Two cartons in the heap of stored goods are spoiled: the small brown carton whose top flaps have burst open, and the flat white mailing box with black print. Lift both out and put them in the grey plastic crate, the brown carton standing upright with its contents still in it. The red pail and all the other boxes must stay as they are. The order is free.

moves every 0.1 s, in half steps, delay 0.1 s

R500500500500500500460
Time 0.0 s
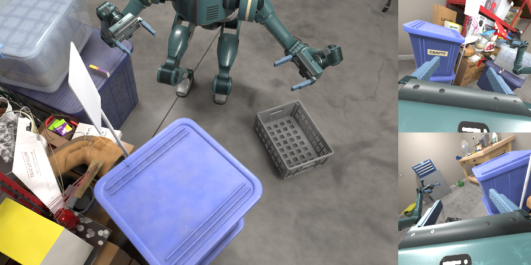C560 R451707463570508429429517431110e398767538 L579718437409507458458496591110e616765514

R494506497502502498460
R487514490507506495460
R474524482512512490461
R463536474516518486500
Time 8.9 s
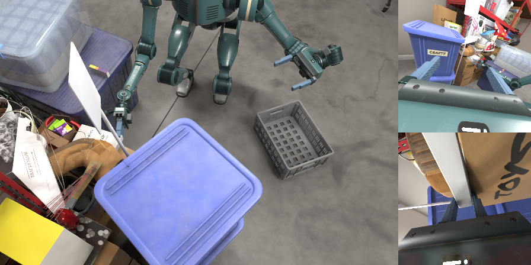C560 R419792409501500400500600500032e437787536 L579718437409507458458496591110e616765514

hold
hold
R492494503 L490508501504502501460
R498488514 L479518503510504503460
R511486536 L467528505515508506460
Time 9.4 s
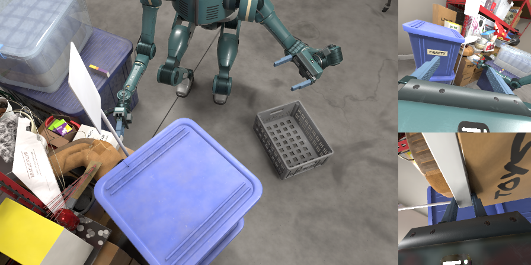C560 R418792409501501400500600501032e436787537 L578719437409507459458495591107e616765514

R527486550498500502500 L454536507519510507460
R534486558497494506500 L448544509523512507500
R543482555497486508500 L444548510525514510500
R548482547495476509500 L442548512525514510500
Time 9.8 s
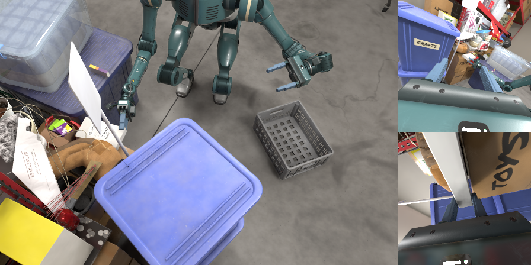C560 R423790419502500400500600500032e438791547 L569727438406508466465480592071e614768515

R551484540494468511500 L442546512525514508500
R550486532494466513500 L444548510525514508500
R547486527492466515500 L444548510525514510500
R545486527492464515500 L444548510527512510500
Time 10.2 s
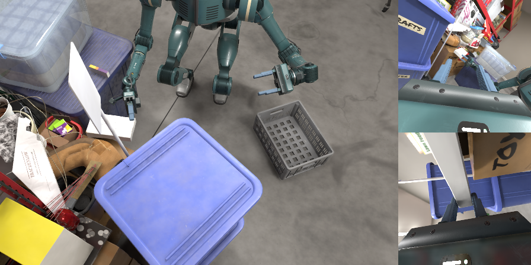C560 R434787428523498403494600497032e431792556 L556737441403506478478461589058e610772516

R545488527494464513500 L444546508527512508500
R549488527494466513500 L446546508525512508500
R550488530494466513500 L446544508525512510500
R552488532494466511500 L446544508527512510500e468522499
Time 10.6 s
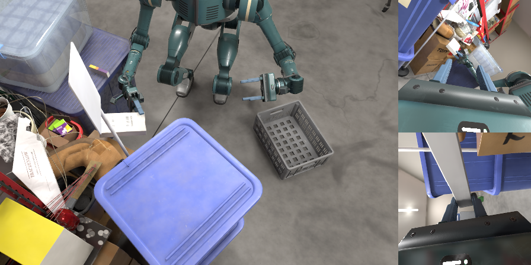C560 R445784435551498414485598489032e425790557 L542748443401502490491440580058e603778517

R556488534494466511500 L446544508527510508500e466522497
R561488539494466511500 L446544508527510508500
R565488542494466511500 L447544506527510508500
R570490545494464511500 L447544506527510508500
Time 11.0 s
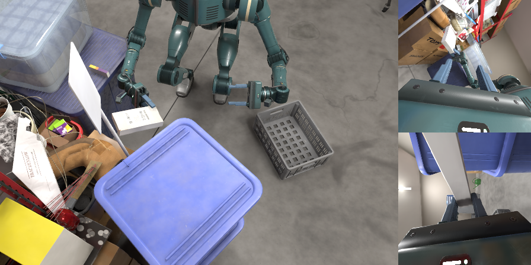C560 R456782442570500428482597482032e422789556 L532757444400496497501426568058e598781516

R574486547494464511500 L447544506525510508500
R577486552496466512500 L448542507527510508500
R581488554496466512500 L448542507527510508500
R581488554497466510500e506500487 L453540505523510507500
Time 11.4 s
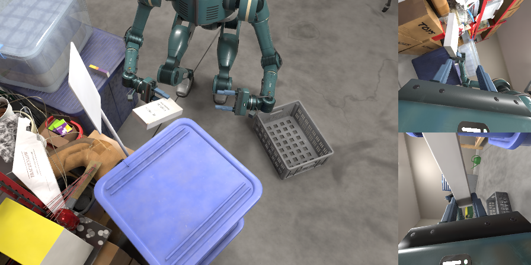C560 R472780453586505450480595475032e419787555 L520766446401489504511414550058e591784515

R574488549497468508500 L459534504521508505500
R557490539495476505500 L469524504516506504500
R537492526495486503500 L480516501510504503500
R516494513498494502500 L490508501506502501500
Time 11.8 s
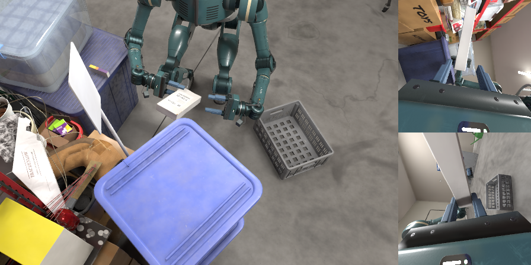C560 R488778464595510471480593469032e420787552 L511774446402483509519408535058e584786514

hold
R500500500
R500500500496500499500
hold
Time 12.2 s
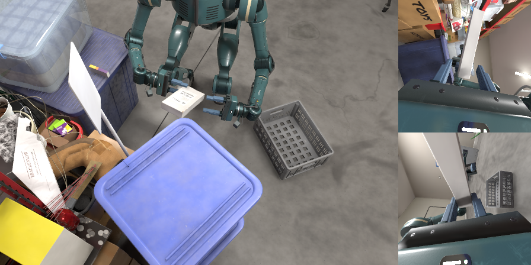C560 R490777466596511474480593468032e420787551 L509775446402483509519408533058e583786514

hold
L486492500
L471482502498500500500
L459478504496502499500
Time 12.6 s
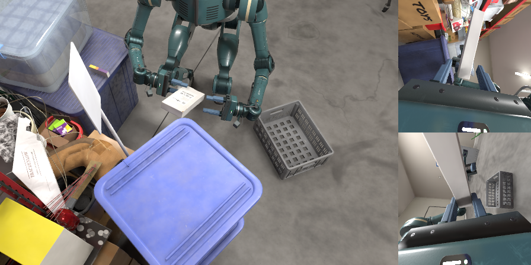C560 R490778466596511474480592467032e420787551 L508774446402483509519407533058e583787513

L453482503498502500495
L451486503
L455490505500500500495
L461494506
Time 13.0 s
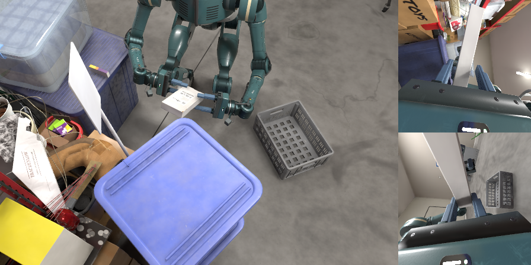C560 R490778466596511474480592467032e420787551 L498770447402483510520408534053e579787511

L469494504500500500496
L482496501
Le490502503
hold
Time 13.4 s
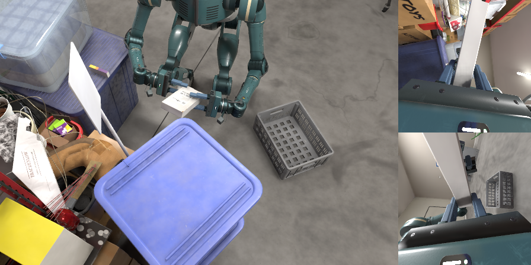C560 R490778466596511474480592467032e420787551 L492769448402483510520408534044e575787510

L502500500500500500495
hold
L500500500500500500495
hold
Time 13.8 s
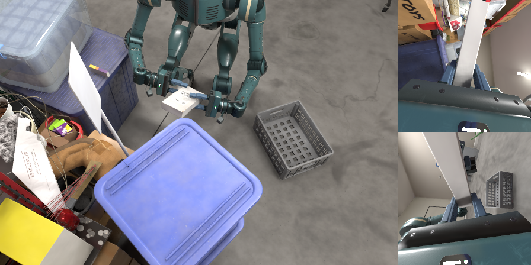C560 R490778466596511474480592467032e420787551 L492769448402483510520408534039e574787511

L500500500500500500495
hold
hold
hold
R500500498500500502514 L500498500500500500495
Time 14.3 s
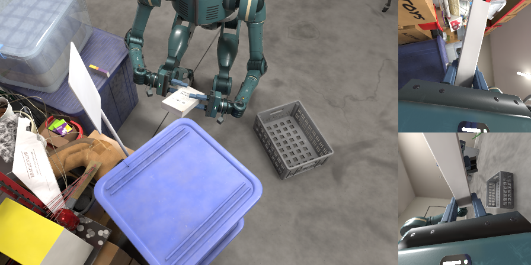C560 R490777466596510474481592467032e420787551 L492769448402483510520408534033e574787511

hold
hold
hold
hold
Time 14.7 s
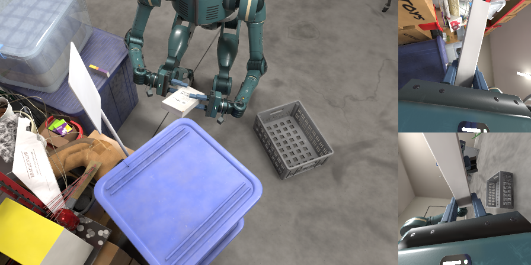C560 R490777466596511474481592467032e420787551 L492769448402483510520408534033e574787511

hold
hold
hold
R493500503500500500509 L509498495
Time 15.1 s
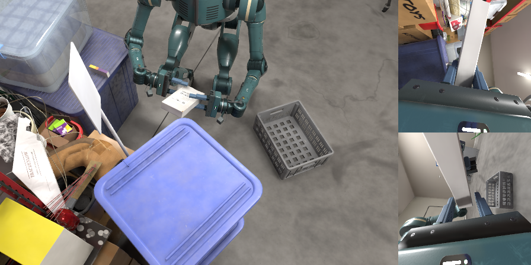C560 R490777465596511474480592467046e420787551 L492769448402483510519408534033e575787511

R481498505 L524498487
R462494500502504502500 L547506485498498498500
R443490490501512504500 L570518488497494492500
R429490477503520507500 L585534500497492481500
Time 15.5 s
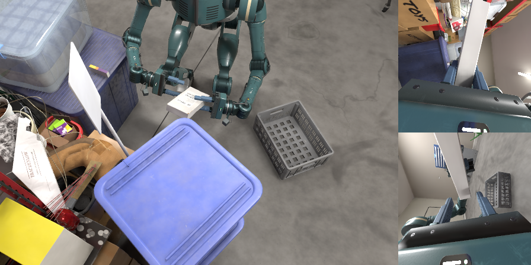C560 R484777465595512471478592468055e417786552 L499770445401485509517408535033e577786510

R422488468503524508500 L586546517496488475500
R418486464503526508500 L587554525496486471500e572492557
R417486462503528510500 L587554527496486469500
R415488461503528510500 L587554527494488469500
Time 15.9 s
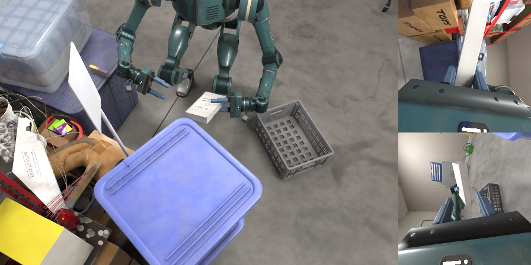C560 R466774458587519455467591475055e410782555 L519781449400506499494407537033e593784519

R414486463503528508500e475484502 L589554529494488469500
R414488463505528509500e478484501 L589554527494486469500
R416488463504528511500 L587554527494486469500
R415486461503528510500 L587556527496486469500e544470557
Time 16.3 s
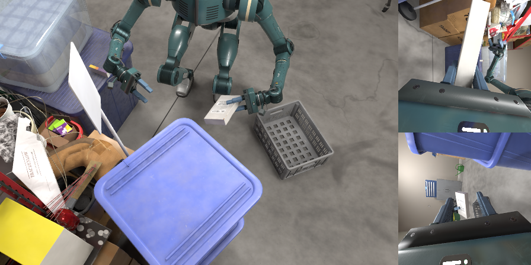C560 R447771450574527438456589486055e404778556 L538793455406531488467414539033e608779532

R415486461503528510500 L587556527496488469500e536470556
R414486463504530511493 L587554527497488467500e533468553
R416486463504530511500 L587554527499486467500
R416488463503528510493 L587554527498486469500
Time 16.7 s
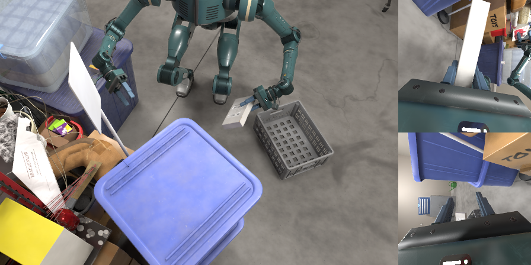C560 R429768441556534425447585499048e398773554 L558806461418553478443426536033e617772545

R418486464503528510493 L587554527498486469500
R418486464504530511493 L585554527501486468500
R418486464504530511493 L585554529501488468500
R418486464503528510493 L587552529501488468500e504482539
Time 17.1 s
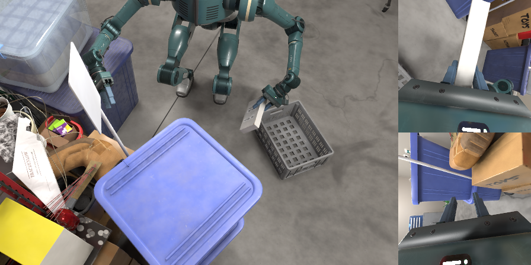C560 R410765433536540416441580513034e394768551 L577818467436571470423443528033e622765555

R418486464503528510493 L587552527501486468500
R420486464503528510495 L585552527501486468500
R422486466503528508500 L585552529501486468500
R420486466505530509500 L587552529501486468500
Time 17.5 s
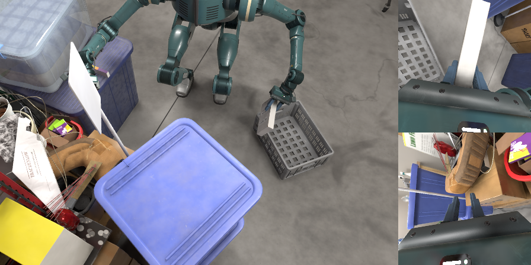C560 R392762425514544411439575527026e393764544 L596830473460585465409464519033e623761563

R420486466504530511500 L587550529501486468500
R426486467503528510500 L585548529501488468500
R431488472503524508500 L579544528500488470500
R445490476503520507500 L565538524502490474500
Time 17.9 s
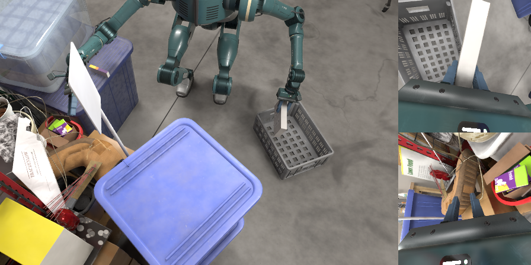C560 R375759417492546412441569542026e393760536 L615841480485592463401488509033e621760567

R462492484501514506500 L546526517501492482500
R479496491501508504500 L527514510499496490500
hold
hold
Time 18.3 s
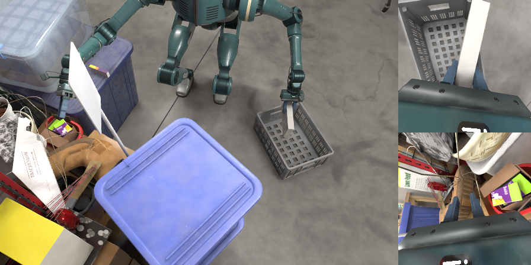C560 R368758414482547414443566548026e394756531 L624847483498593463400500504033e619761569

hold
R500500500
hold
L500496498
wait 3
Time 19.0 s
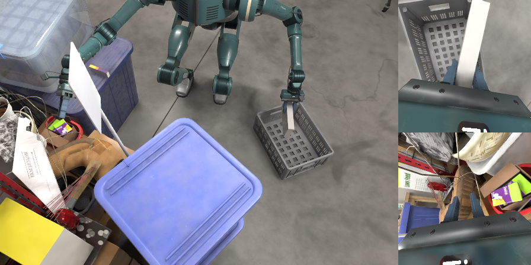C560 R368758414482547414443566548026e394756530 L624846483498593463400499504033e619761569

R500506500 L500502500
R500518500e504522499 L500516500e495522503
R500534500e504540499 L500532500e495540503
R500544500e502546500 L500542500e498544502
R498542502e500542502 L500540500e500540500
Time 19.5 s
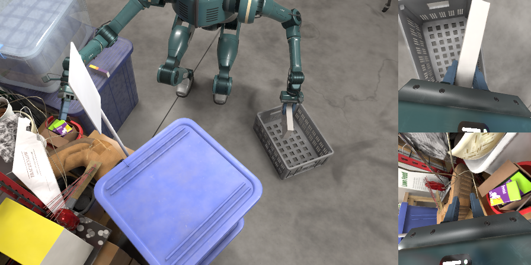C560 R368762414482547414443566548026e395761530 L624851483498593464400499504033e619766569

R500536500e498538500 L500534500e502536502
R500520500e498524500 L500518500e501524504
Le500506502
hold
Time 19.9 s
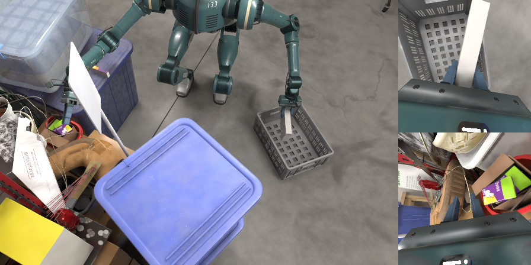C560 R368770414482547414443566548026e395769530 L624858483498593463400500504033e619774569

hold
hold
R498502498500500500497
R493510491498502502500
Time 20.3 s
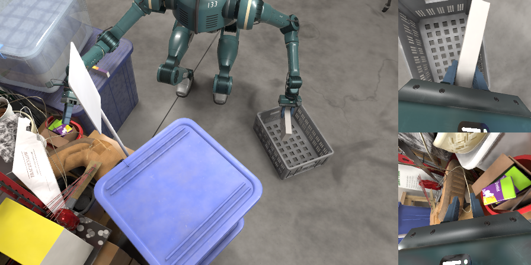C560 R368769414482547414443566548026e395768530 L624858483498593463400500504033e619773569

R488518482497502506500
R487524478497502506500
R489522476497502504500
R491520476
